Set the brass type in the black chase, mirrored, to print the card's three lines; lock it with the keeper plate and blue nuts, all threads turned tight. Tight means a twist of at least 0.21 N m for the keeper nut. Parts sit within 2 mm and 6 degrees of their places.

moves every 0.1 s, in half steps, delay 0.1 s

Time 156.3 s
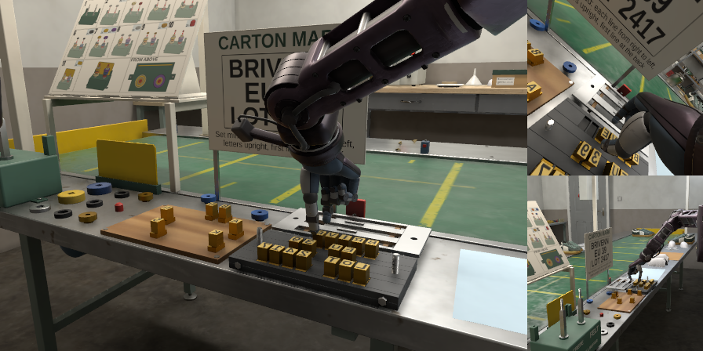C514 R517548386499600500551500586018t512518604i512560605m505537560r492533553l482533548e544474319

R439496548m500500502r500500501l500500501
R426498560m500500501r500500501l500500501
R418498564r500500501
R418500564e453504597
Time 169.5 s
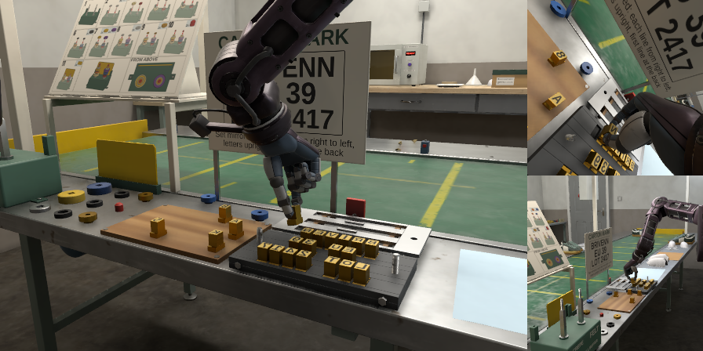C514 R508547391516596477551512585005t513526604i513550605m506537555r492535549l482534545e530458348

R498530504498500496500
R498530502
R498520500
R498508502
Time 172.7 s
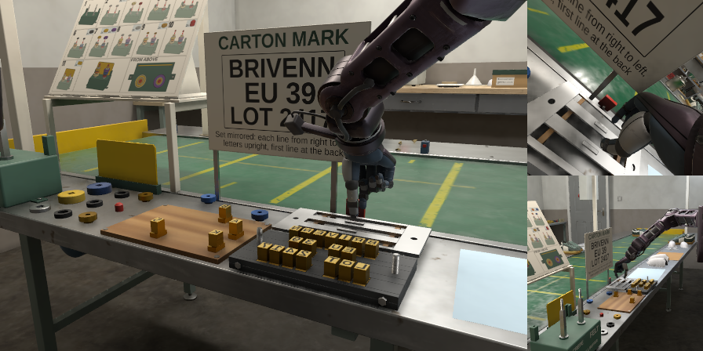C514 R535551402500600500550500587017t513519604i513561605m506537562r492534555l483532550e542473325

hold
hold
hold
Rt499497501i500504501m499500504r500500501
Rt499488502i501513502m499501518r500498510l500499503
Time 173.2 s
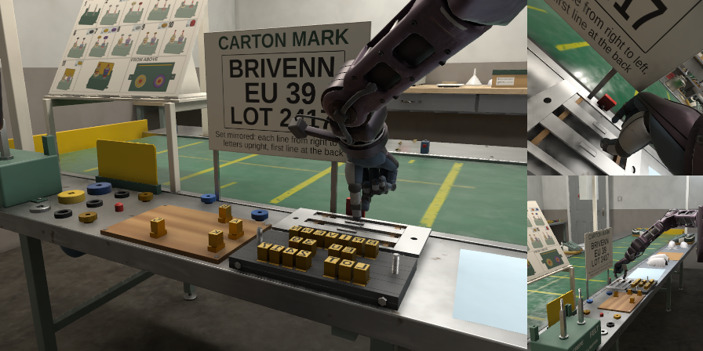C514 R535551402500600500550500587018t513518604i513561606m505537563r492534556l483532550e542474325

Rt500478501i502519501m498519536r498510534l500501522
Rt500475498i503520498m498546538r496537545l497520539
Ri504517497m499546525r496557535l493549535
Rm500535508r499544515l493553516
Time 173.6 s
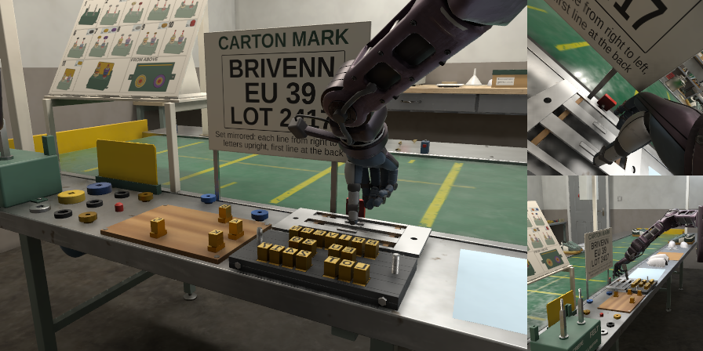C514 R535551402500600500550500587072t512494604i516584605m503572605r488563602l480549589e542474325

Rt500496499m500517500r501525501l497534499
Rr501510498l500514495
Rl500506497
R498500500
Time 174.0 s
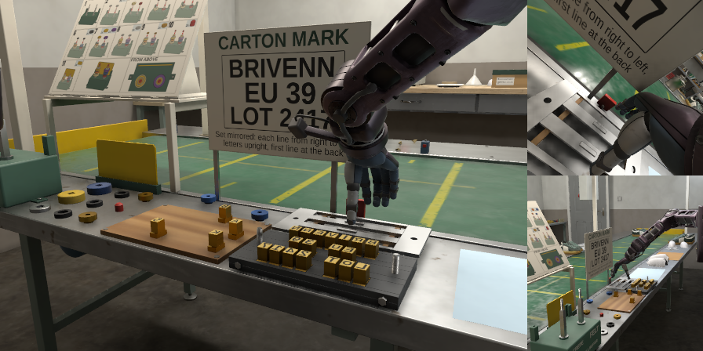C514 R535551402500600500550500587081t512490603i518589604m503589605r489589602l476586587e542474325

R496512500l500502499
R496528500l500501499
R496534498
R498526500
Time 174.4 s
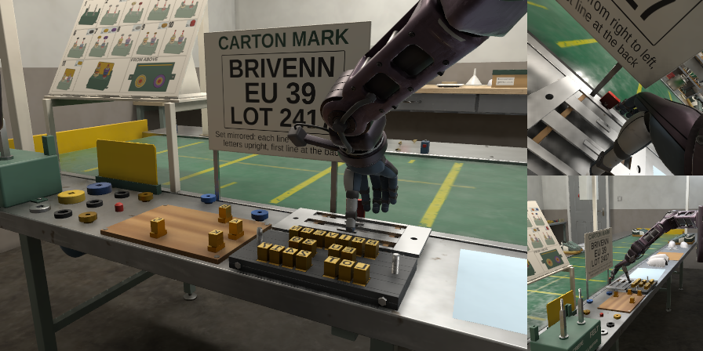C514 R535556402500600500550500587081t512490603i517589604m503589605r489590602l477586587e542477326

R498514500
hold
hold
Rt500502501i500498501m500497500r500497500l500498501
Rt500504501i500495501m500495500r500494500l500495503
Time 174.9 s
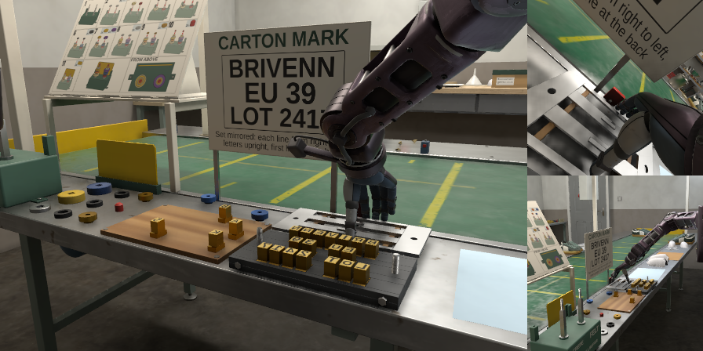C514 R535558402500600500550500587081t512490603i517589604m503589605r489590602l477584588e542478327

Rt500505501m500495500
Rt500505501i500494500m500495500r500494500l500495502
Rt500501500i500495500m500495500r500494500
Rt500499500i500499500m500495500r500494500l500497501
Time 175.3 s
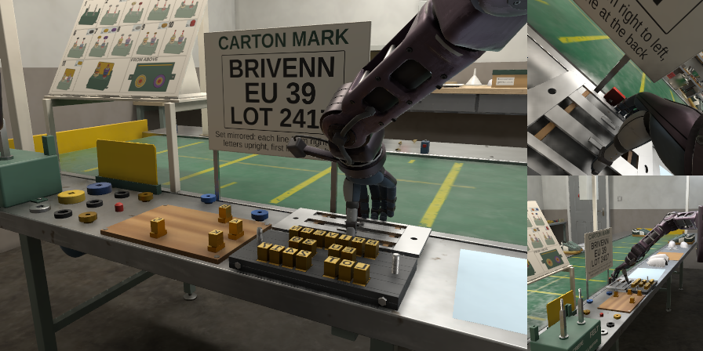C514 R535558402500600500550500587078t512492604i517583605m503583605r489583602l477578591e542478327

Rt500511503i500494501m500497500r500498500l500501500
Rt501532503i500485501m500494500r501497501
Rt502550498i500476500m500490500r501494501
R498494500t502550496i499474500m500488500
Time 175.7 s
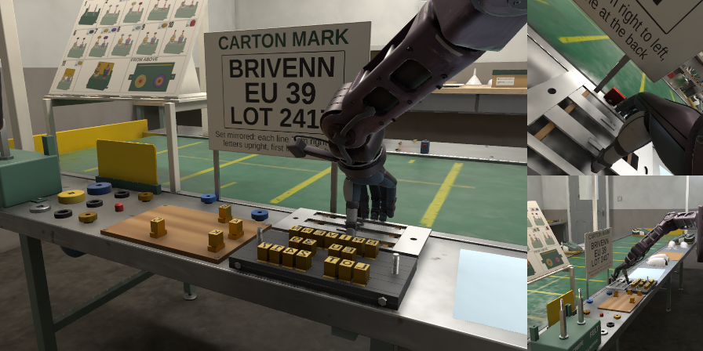C514 R535558402500600500550500587074t513495605i518581605m503582605r489582602l477579590e542478327

R498490500t502550495i499472499m501485499l500498501
R498482498t501549495i499471499
R496472496
R492466490i500471499
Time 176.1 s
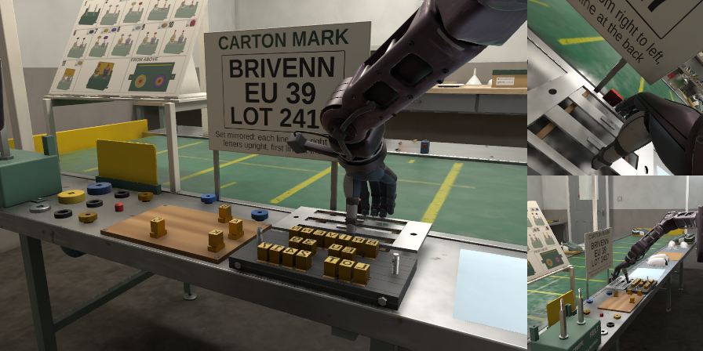C514 R535555401501600500550500587073t513496605i517581605m503582605r489582602l477577591e542476326

R488462486
R485468476
R479480465
R469492449500500502500
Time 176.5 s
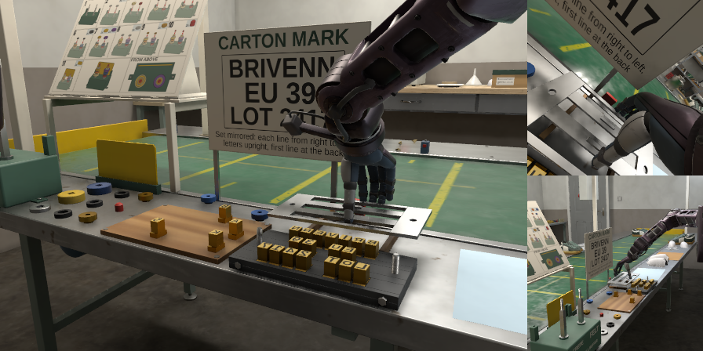C514 R532549397501600500550500587069t513499606i518580605m504581605r490581602l477577591e543473321

R462498437t500545494i499471498m500485499
R458502429t505531478i500475492m500477497r500495500l500489501
R456502429t499482503i501501501m499489501r500500499l500481501
R467502449t499489505i500500501m500497501r500496499l500495500
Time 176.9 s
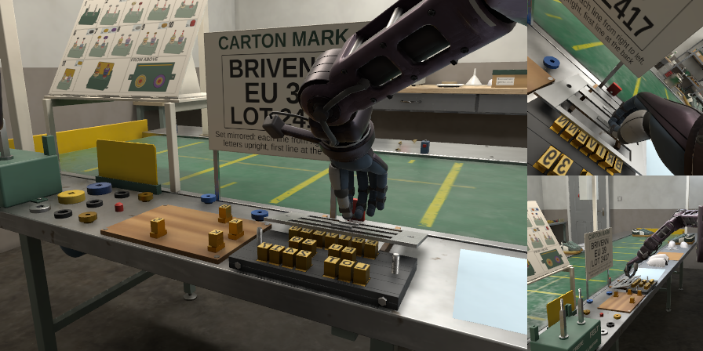C514 R525549383500600500550500587000t513545598i519550604m504555603r490573602l477567593e545475310

R485500478t499486507i498500502m500498502r500495500l500499499
Ri499497501l500497499
R498500502t500502500i500496500r500495500l500497500
Rt500504500i500494500m500495500r500495500l500495500
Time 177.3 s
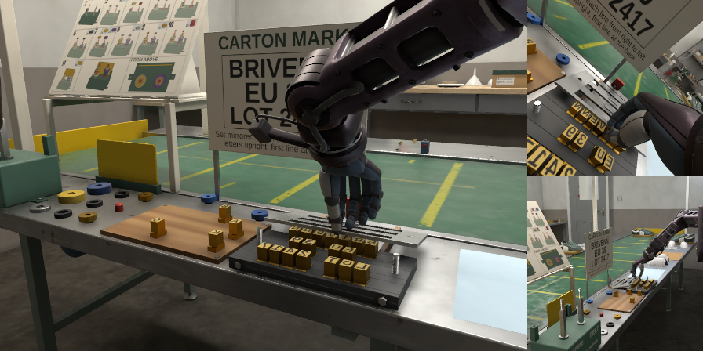C514 R523549380500600500550500587008t512531605i517550606m504554606r490569602l477563592e545476308

Ri500494500m500495500r500495500l500495500
R500498500t500497500i500501500m500501499r499490500l500494500
R504488508t500479500i500519500m500514500r499501500l500507500
R511480522t500467500i500529500m500525500r500514500l500518500
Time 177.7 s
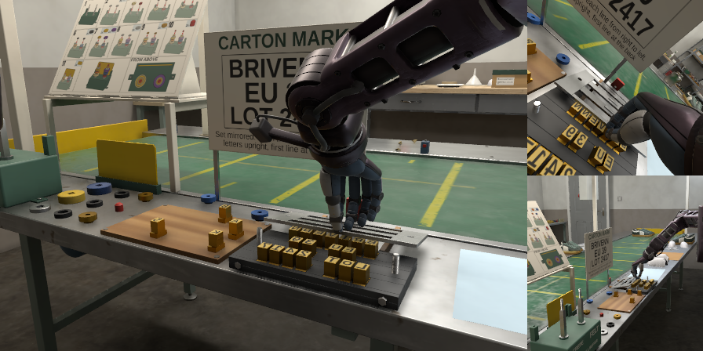C514 R523549381500600500550500587009t513530605i518549606m504554605r489560602l476558592e545475309

R527486555488498506500t500460499i500539499m500531501r500527500l498528495
R540502583474498513500t500471498i500528498m500524501r501521500l500519495
R540510587472498515500m500517499r500513499l501513494
R528514565478498513500r500507499
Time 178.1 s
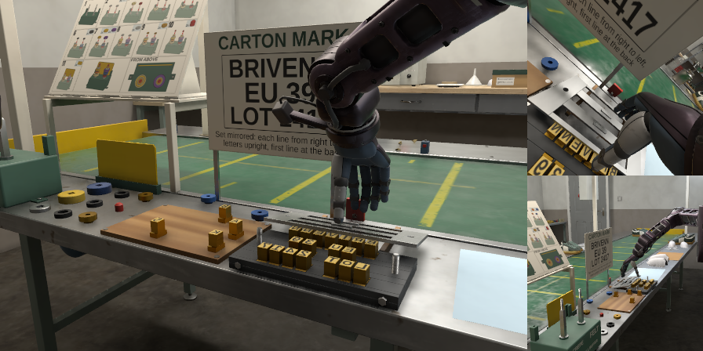C514 R530548394493599486548516586081t512491604i518588605m504585606r490586603l476585587e543471323

R515510530488498508500
R504502508i500501500
hold
hold
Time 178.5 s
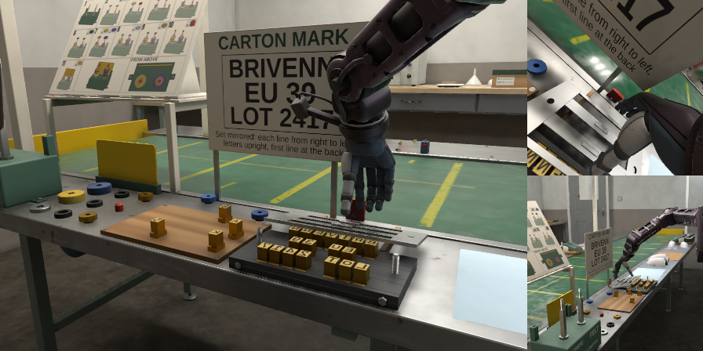C514 R532549398489597481547522586081t512490603i518588604m504589605r489590602l477588586e541471328

hold
R496518496
R494534492
R494536492
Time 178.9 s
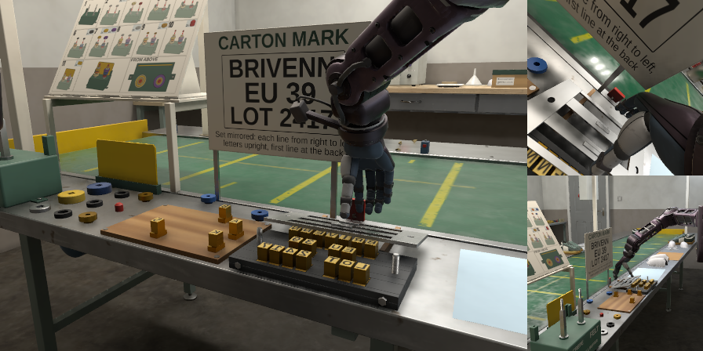C514 R532553397489598481547522586081t512490603i518588605m504589605r489590602l477588586e541472328

R496524496
R496510498
hold
hold
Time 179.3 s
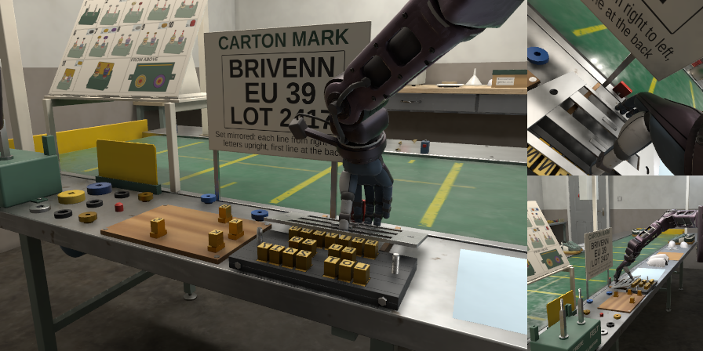C514 R531556397489598481547522586081t512490603i518588605m504589605r489590602l477588586e541474328

hold
Rt500509501i500495501m500495500r500494500l500496502
Ri500495501
Ri500496500m500495500
Rt500501500i500503499m500495500r500494500
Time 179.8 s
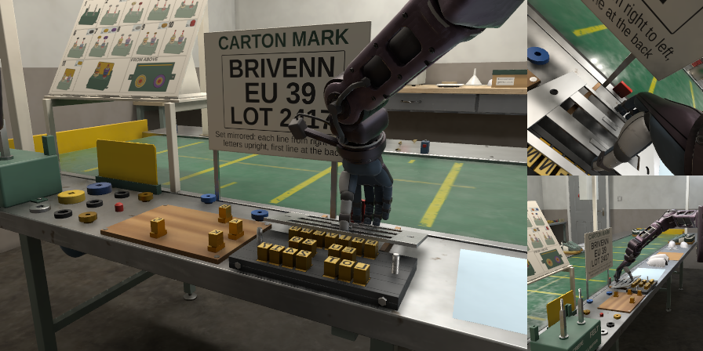C514 R531556397489598481547522586077t513494604i518584606m504585605r490585602l477584588e541474328

Rm500495500r500494500
Rm500495500r500494500l500493503
Rt500521502i500494502r500498501l500497502
Rt501540498i500484502m500492500r500495501
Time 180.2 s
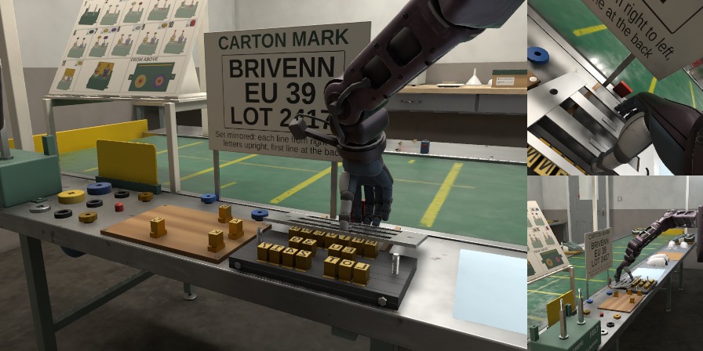C514 R531556397489598481547522586076t513494604i518584606m504582605r489581602l476580590e541474328

Rt503554491i499476502m500488500r500493501
R498494500502500498500t502552491m500486500r501493501
R498490500504502496500l500499500
R498484498512502492500i500476502m500485499
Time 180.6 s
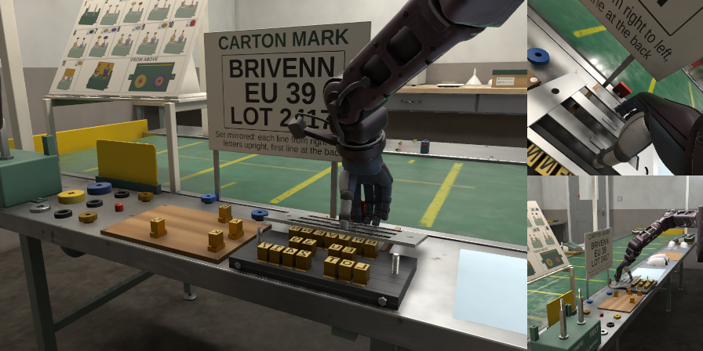C514 R531555397491598483547520586072t513498605i517583606m503583605r490580603l476581590e542474327

R498480496518502488500r500495500e509494472
R498484494522502489500t505543482i500480497m500476496r500496499l500496502
R496478498522502489500t505529481i500473487m501472495r500495499l500485502
R496482498514502492500t503518489i500476487m501475496r500494499l501473502
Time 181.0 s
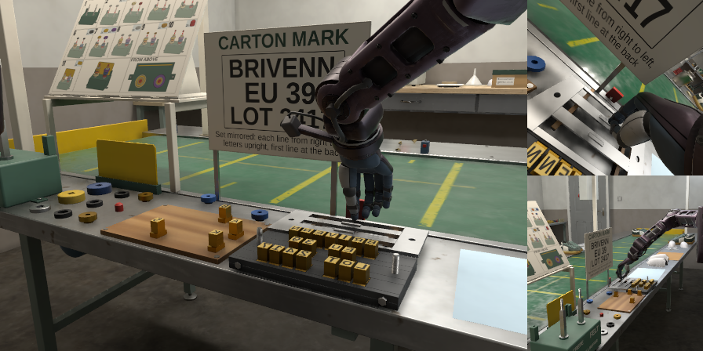C514 R531551397498600498550503587000t516550593i517553606m504557602r490573602l476575591e543474322

Rt497480512i501495500m500501503r499495500l501494500
Rt496480512i499496500m499502504r499495500l500498499
Rt496482510i498494500m499502504r500495500l500495499
Rt498494504i499492500m500497501r500495500l500496500
